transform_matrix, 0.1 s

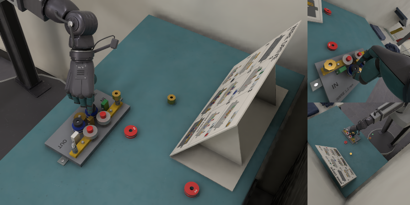R 660 -30 69, -1 0 -100, 63 -77 0, 8, tips 16 28 122, 16 69 123, 7 33 73, -7 28 66, -17 31 58. Base. Camera 1230 -417 890, -41 48 -77, 75 66 1
matrix: 0.773 0.634 -0.006 0.660 0.634 -0.773 0.001 -0.030 -0.004 -0.004 -1.000 0.069; gripper: 0.008; thumb: 0.016 0.028 0.122; index: 0.016 0.069 0.123; middle: 0.007 0.033 0.073; ring: -0.007 0.028 0.066; little: -0.017 0.031 0.058
base: 0.000 0.000 0.000

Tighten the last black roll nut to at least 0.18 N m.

matrix: 0.409 0.913 0.000 0.659 0.913 -0.409 0.001 -0.030 0.001 -0.001 -1.000 0.069; gripper: 0.014; thumb: 0.015 0.024 0.122; index: 0.016 0.071 0.123; middle: 0.007 0.034 0.080; ring: -0.008 0.030 0.074; little: -0.017 0.031 0.066
